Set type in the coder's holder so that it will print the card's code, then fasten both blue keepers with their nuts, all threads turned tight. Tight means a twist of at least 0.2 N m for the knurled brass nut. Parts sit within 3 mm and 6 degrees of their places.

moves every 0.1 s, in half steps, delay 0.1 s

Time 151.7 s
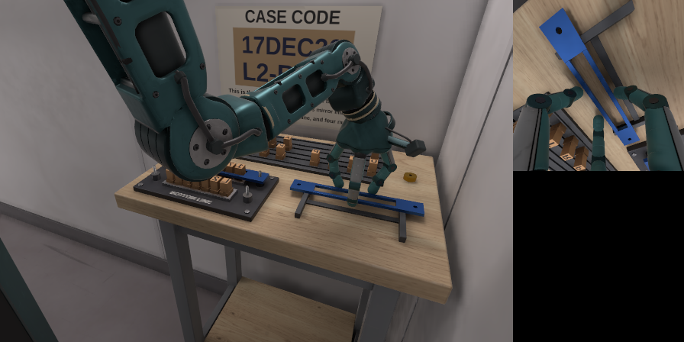C530 R546581377500600500401500486054t500464653i531518653m469518653e480530331

hold
Rt500503500i497499500m503498500
Rt500505500i496497500m505497500
Rt500505500m505497500
Rt500505500i499499500m504498500
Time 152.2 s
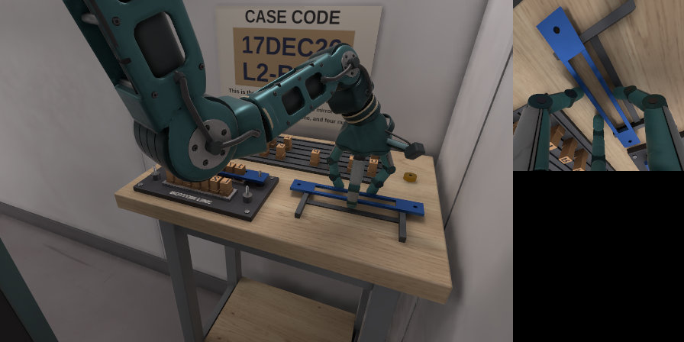C530 R546581377500600500401500486049t500467653i529517653m472516653e480530331

Rt500503499i496497498m504498498
Rt500506498i491495497m508495497
Rt500507497i488493495m511494495
Ri488493496
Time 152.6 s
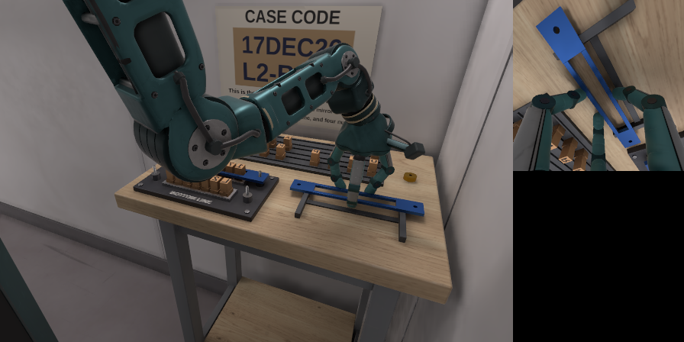C530 R546581377500600500401500486043t500471652i529516652m476514652e480530331

hold
hold
R500484500
R500468500
